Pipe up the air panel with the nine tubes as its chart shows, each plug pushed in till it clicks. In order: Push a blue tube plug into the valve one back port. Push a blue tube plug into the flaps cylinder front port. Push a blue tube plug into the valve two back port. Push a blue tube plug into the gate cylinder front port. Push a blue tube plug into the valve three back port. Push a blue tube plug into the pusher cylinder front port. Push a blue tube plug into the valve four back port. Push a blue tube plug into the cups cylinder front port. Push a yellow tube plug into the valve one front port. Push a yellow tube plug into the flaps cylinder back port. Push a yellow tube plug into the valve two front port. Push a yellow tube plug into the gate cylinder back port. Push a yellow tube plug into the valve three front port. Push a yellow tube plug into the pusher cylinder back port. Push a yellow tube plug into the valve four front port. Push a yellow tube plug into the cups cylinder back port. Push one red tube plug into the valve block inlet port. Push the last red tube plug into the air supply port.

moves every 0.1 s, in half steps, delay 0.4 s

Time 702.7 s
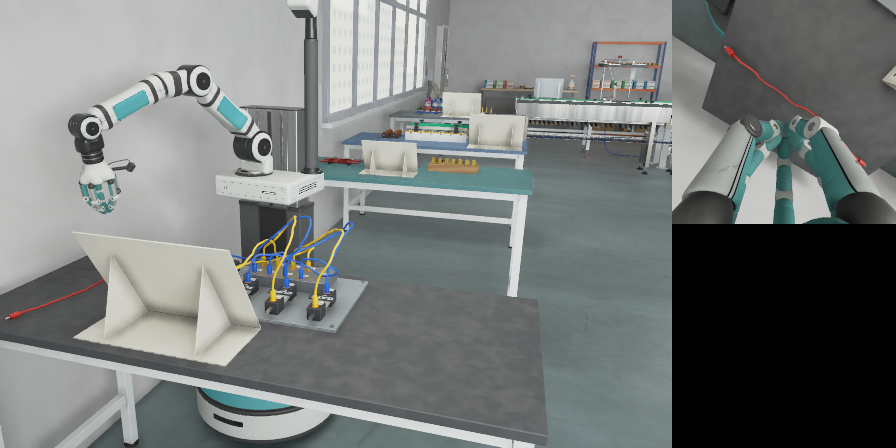C517 R327617667508597521446522419007t500488645i510496645m506509646r493509645l490497645e382522729

R502512513
R501500503
hold
hold
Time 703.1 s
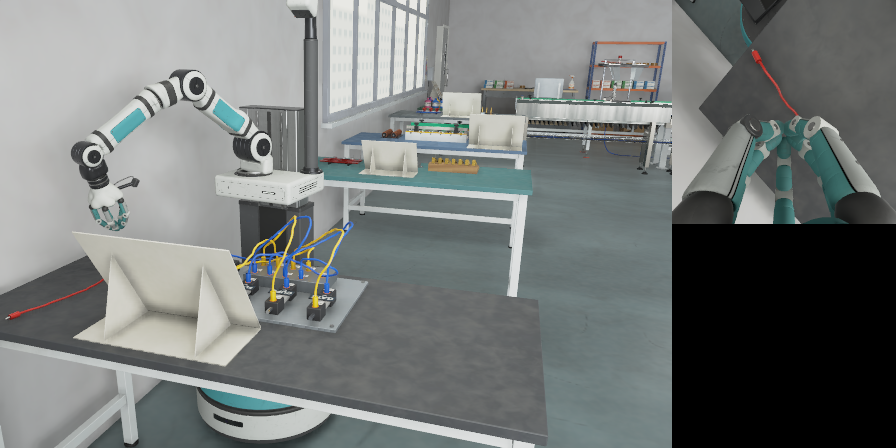C517 R328633680514594529460533414007t500488645i511496645m506509646r493509645l490497645e378524729

hold
hold
R502498501
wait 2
R502504504
R504528509
R506558517
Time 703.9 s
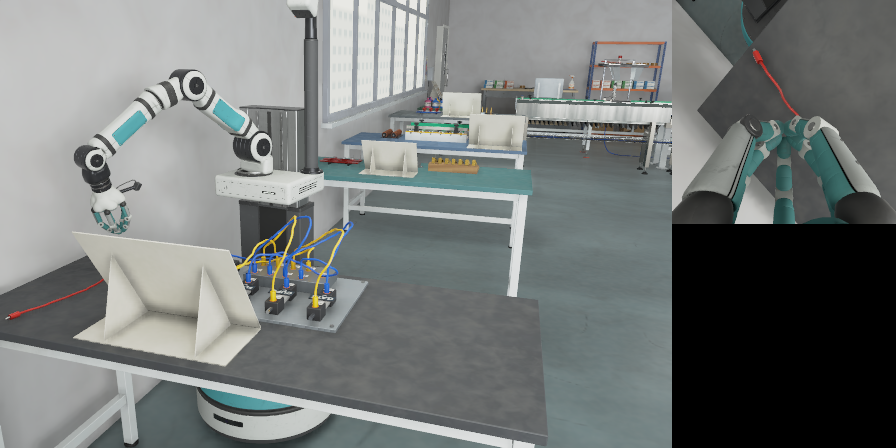C517 R328634680514595529459532415007t500488645i511496645m506509646r493509645l490497645e379524729

R507580523
R509588524
R510584522
R508574521
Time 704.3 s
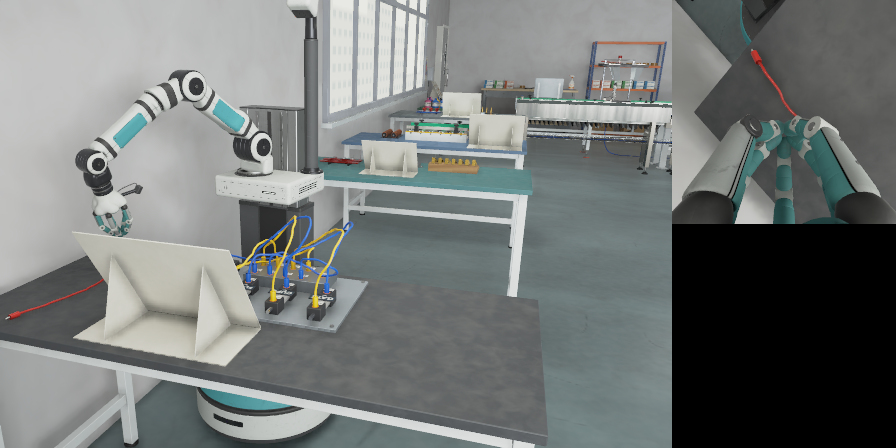C517 R329640682514595529459533415007t500488645i511496645m506509646r493509645l490497645e377526728

R504558514
R506544510
R515524525500496500500
R531506546500494500500
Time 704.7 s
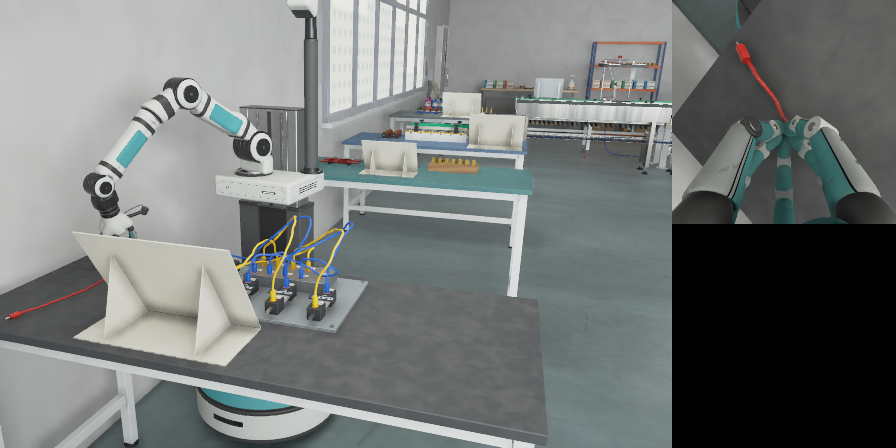C517 R331659686514594529459533415007t500488645i511496645m506509646r493509645l490497645e374532725

R542500564500492500500t500505498i493503496m495494496r504494497l508503496
R547500571500490500500t500509495i488504492m492490492r507490493l513504492
R547500571500490500500i488504493
R546500568500490500500t500499502i502500502m501502502r498503502l497499502
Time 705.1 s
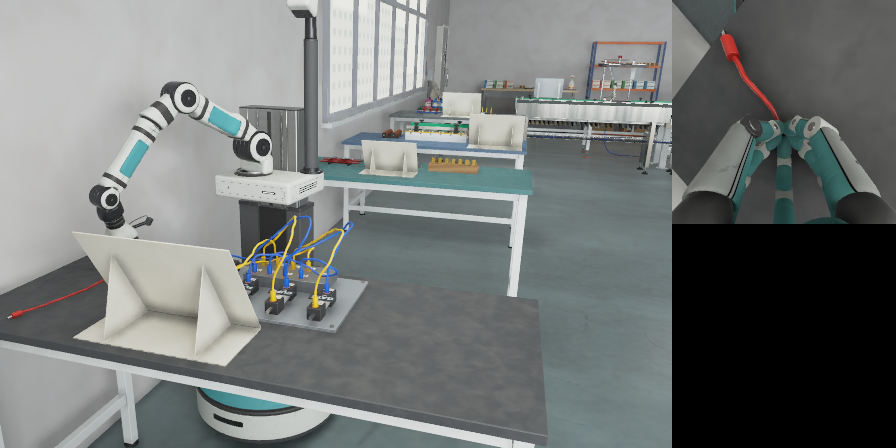C517 R334665692513595530461533414006t500488646i511496645m507508645r494509645l490496645e374532725

R543500562501492498500t500500501i500501500m499500500r500499500l501501500
R534500552501492498500t500504498i494502497m495495497r503495498l506502497
R519502532t500500499i500500501m501501501r499501502l499500501
R507500511i501500501m501502501l499500501
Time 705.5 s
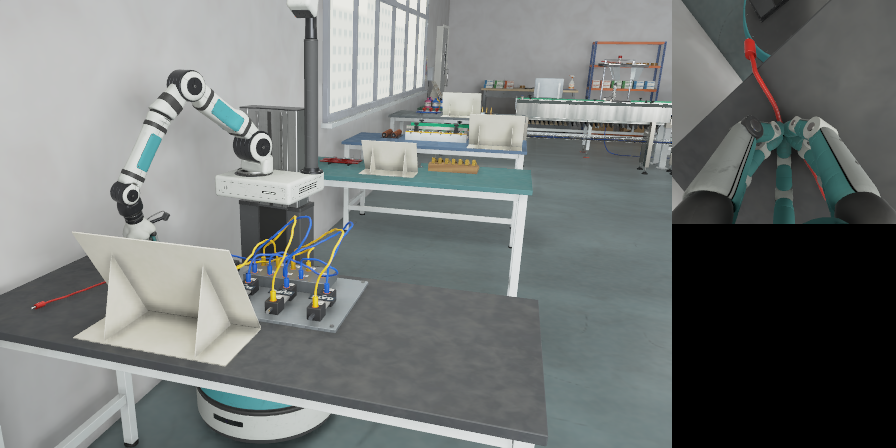C517 R343665705511595530467532411004t500489645i509496645m507508645r494508644l491497645e377525729

hold
R501502503t500501500m501502501
Rr499501501
hold
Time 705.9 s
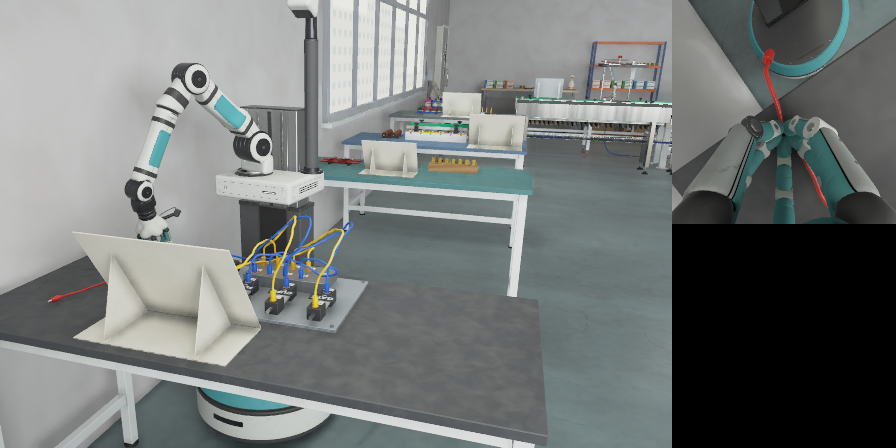C517 R349665713510595530471532410008t500487646i512496647m507509646r494509646l489496647e380519734

Rm499500500r498502502
Rt500498500i502500500m501503500r496504502l497499500
R501496503t500495500i505498500m504506500r493508502l494498500
R501490503t500492499i508497499m506510499r490512501l491497499
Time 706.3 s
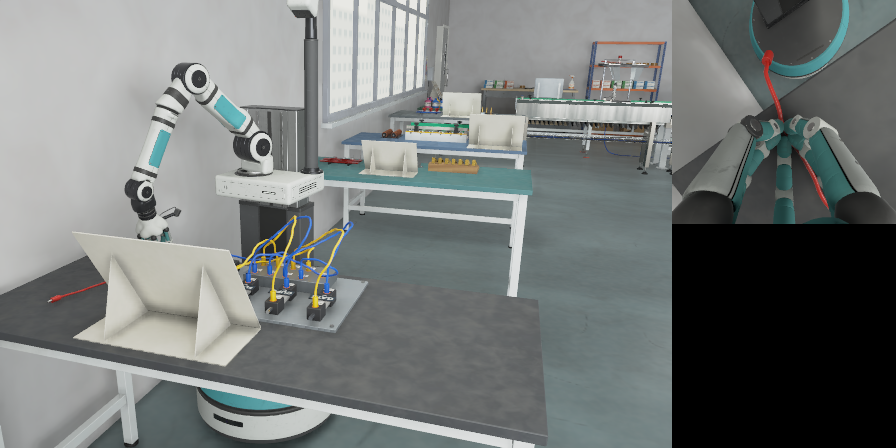C517 R349665713510595530471532410009t500487647i512496647m508510647r494509646l489496647e380519734

R500484500t500490500i511497500m507510500r490513500l489497500
R501478505498502499500t500489500i511497500m506509500r494509499l489497500
R503470515494504494500r498504499
R506468534487506486500r500501500
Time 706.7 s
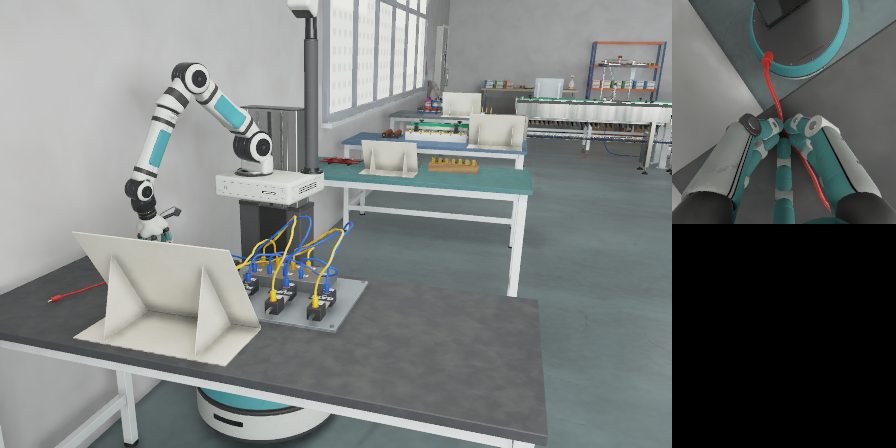C517 R349664713510595531471532410017t500484647i515495647m510513647r490513647l485495647e380519734

R510482562479512472500
R514500582474518462500
R516512588471520458500
R516524576476516465500
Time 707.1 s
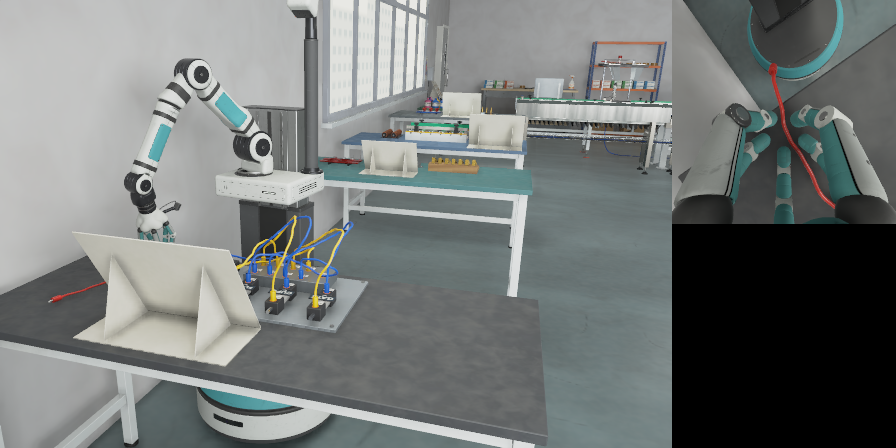C517 R350658717516595526470530409041t500472647i526492646m516523646r483523646l474492647e381514740

R512538555485510478500
R510538534494504490500
R505522515
R502504504500500500500
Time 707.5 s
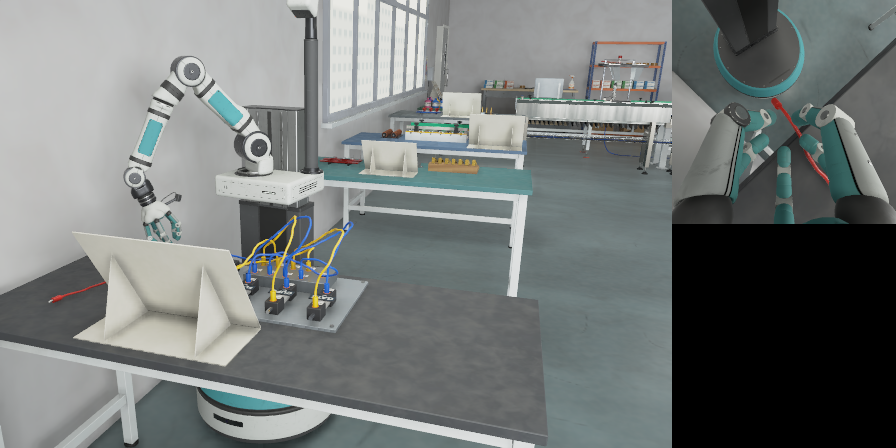C517 R353660732542591505466521409041t500471647i527491647m517523646r483523647l473491647e374514751

hold
R502498501
hold
hold
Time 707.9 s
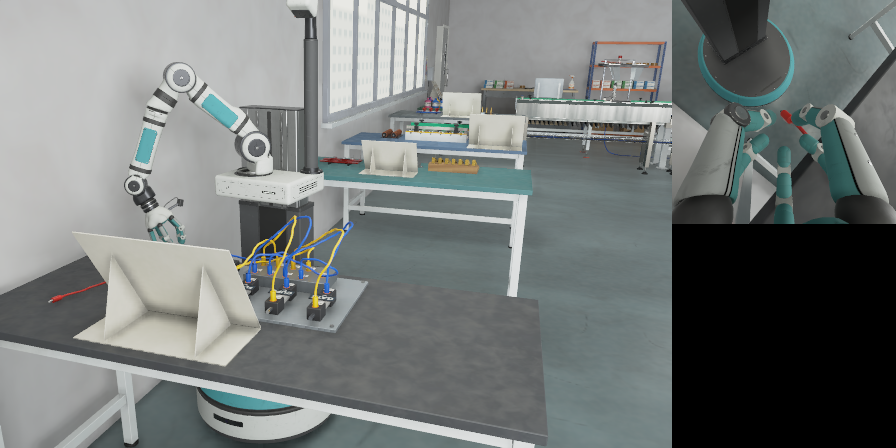C517 R355666738549587500464519409041t500471647i527491647m517523646r483523647l473491647e365519755

hold
hold
hold
R513508498492498518500
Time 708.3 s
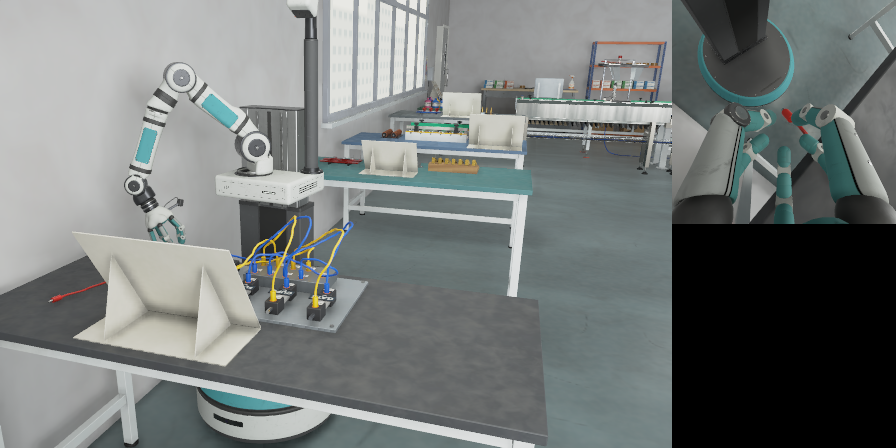C517 R355666738549587500464519409041t500471647i527491647m517523646r483523647l473491647e365519755

R525516496483496537500
R532518498482494543500
R530520497482496543500
R523528497486496531500
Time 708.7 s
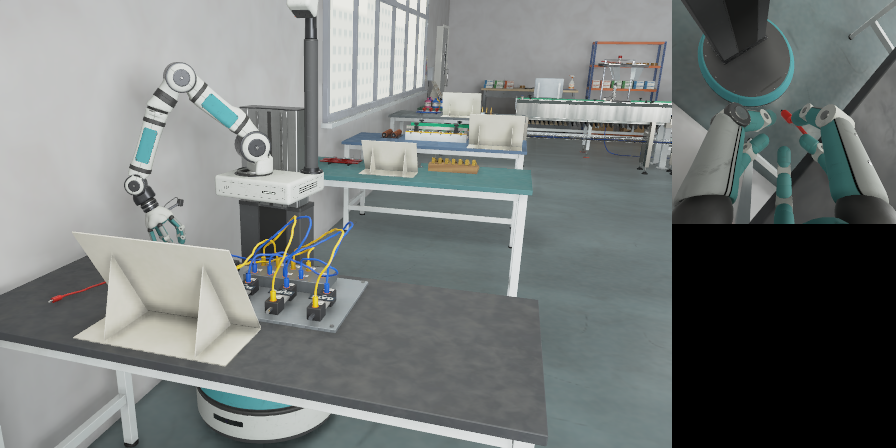C517 R356667737544590498464515408041t500471647i527491647m517523646r483523647l473491647e367518755

R514536499493498519500
R508540498
R506536497
R504522498
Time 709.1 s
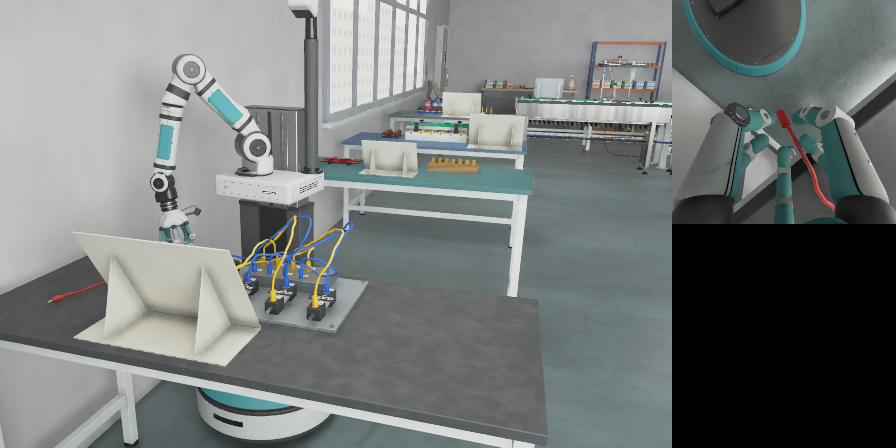C517 R361673736517598487466494406041t500471647i527491647m517523646r483523647l473492647e373513755

hold
hold
hold
R500496500
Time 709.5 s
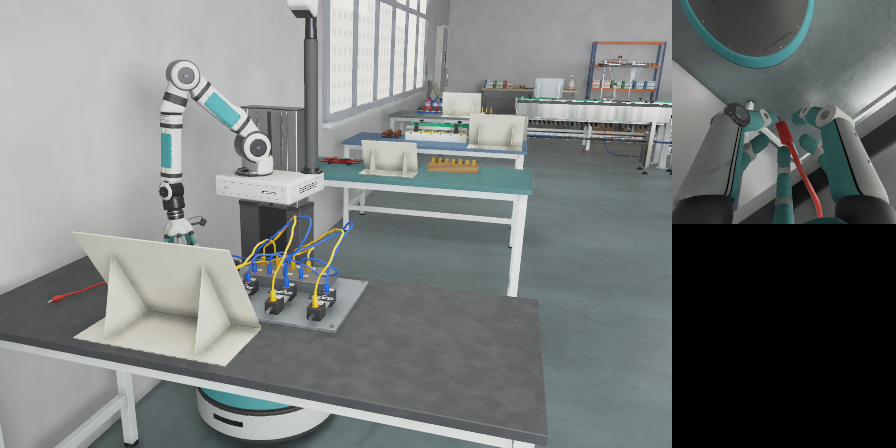C517 R362680735513598487466492406041t500471647i527491647m517523646r483523647l473492647e369517751

hold
R499498502
R499498502
hold
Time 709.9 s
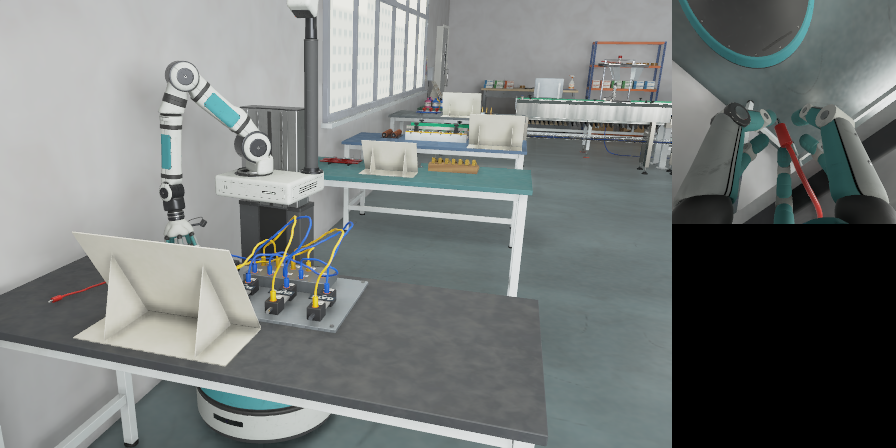C517 R362680735513598486466491406041t500471647i527491647m517523646r483523647l473492647e369518751

hold
Rt500502500i498500500m500499500r501499500l502500500
Rt500505500i495501500m498496500r503496500l505501500
Rt500505500
